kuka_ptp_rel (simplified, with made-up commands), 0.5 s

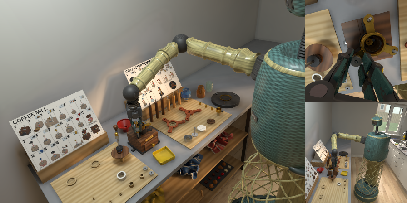R joints 102 45 68 101 -85 -75 131, 763 -219 169, 1 0 -100, -98 -21 -1, 23. Torso joints 710. Base. Camera 585 813 968, 6 -85 -52, -99 0 -11

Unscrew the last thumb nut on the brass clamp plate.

PTP_REL {A1 -0.70, A2 0.18, A3 0.83, A4 0.11, A5 -0.72, A6 -0.37, A7 -55.01}
GRIP(20.2)
SET_torso({t1 1.6})
